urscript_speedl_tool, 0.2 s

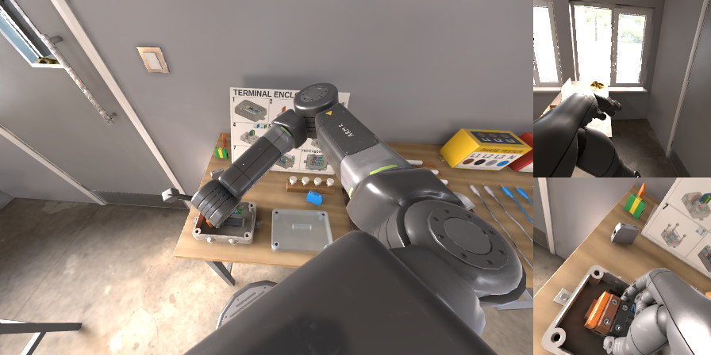R -140 507 260, -18 97 -14, 6 16 99, 31, tips 15 14 125, 16 76 125, 6 45 63, -10 42 56, -22 42 51. L -535 106 -61, -32 66 68, 94 33 12, 96, tips 15 12 123, 21 -106 124, 4 -106 125, -13 -107 122, -28 -104 102. Base. Head -32 50. Camera 554, 1 78 63, 100 -1 0

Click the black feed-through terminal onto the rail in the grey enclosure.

speedl(in_tool([-0.001, -0.004, 0.004, 0.00, 0.00, 0.00]), a=5) # right
rq_move(170) # right
set_thumb([-0.001, -0.005, 0.000]) # right
set_index([0.000, 0.011, 0.000]) # right
set_middle([0.000, 0.000, 0.000]) # right
set_ring([0.000, 0.000, 0.000]) # right
set_little([0.000, 0.000, 0.000]) # right
speedl(in_tool([0.000, 0.000, 0.000, 0.00, 0.00, 0.00]), a=5) # left
rq_move(0) # left
set_thumb([0.000, 0.000, 0.000]) # left
set_index([0.000, 0.000, 0.000]) # left
set_middle([0.000, 0.000, 0.000]) # left
set_ring([0.000, 0.000, 0.000]) # left
set_little([0.000, 0.000, 0.000]) # left
set_base([0.000, 0.000, 0.00])
set_head([0.00, 0.00])
